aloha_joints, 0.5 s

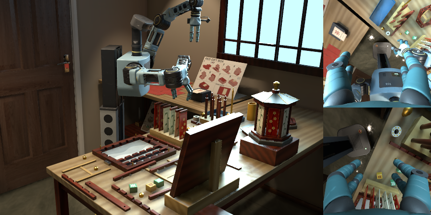R joints 95 33 -83 122 99 -97 103, 341 -63 172, -1 -1 -100, 97 -22 -1, 70, tips 18 -43 131, 19 43 131, -19 43 131, -19 -42 131. L joints 164 10 -134 63 -20 112 -54, 396 115 504, 0 0 -100, 0 -100 0, 112, tips 19 66 131, 19 -66 131, -19 -66 131, -19 66 131. Torso joints 664. Base. Camera 493 -2133 765, -12 94 -30, 99 14 2
[2.860, 0.181, -2.347, 1.098, -0.352, 1.947, -0.949, 1.00, 0.019, 0.066, 0.131, 0.019, -0.066, 0.131, -0.019, -0.066, 0.131, -0.019, 0.066, 0.131, 1.654, 0.575, -1.444, 2.136, 1.735, -1.692, 1.799, 0.62, 0.018, -0.043, 0.131, 0.019, 0.043, 0.131, -0.019, 0.043, 0.131, -0.019, -0.042, 0.131, 0.664, 0.000, 0.000, 0.000]

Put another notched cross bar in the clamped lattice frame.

[2.861, 0.182, -2.347, 1.100, -0.352, 1.946, -0.948, 1.00, 0.019, 0.066, 0.131, 0.019, -0.066, 0.131, -0.019, -0.066, 0.131, -0.019, 0.066, 0.131, 1.469, 0.479, -1.632, 2.068, 1.439, -1.521, 1.759, 0.62, 0.018, -0.043, 0.131, 0.019, 0.043, 0.131, -0.019, 0.043, 0.131, -0.019, -0.043, 0.131, 0.664, 0.000, 0.000, 0.000]
